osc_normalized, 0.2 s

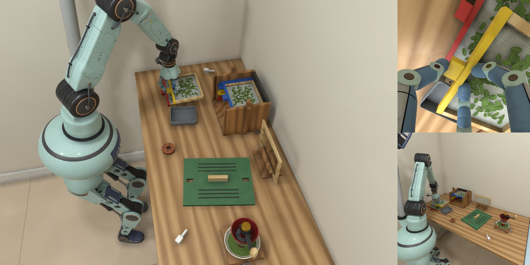R 286 287 86, 0 1 -100, 98 22 0, 30, tips 0 -30 151, 17 10 147, -16 10 146. Base. Camera 436 -863 1164, -1 63 -77, 100 1 -1

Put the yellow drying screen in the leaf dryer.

[0.125, -0.270, 0.040, 0.000, 0.000, 0.000, 0.78, 0.000, 0.000, 0.000, 0.000, 0.000, 0.000, 0.000, 0.000, 0.000, 0.000, 0.000, 0.000]
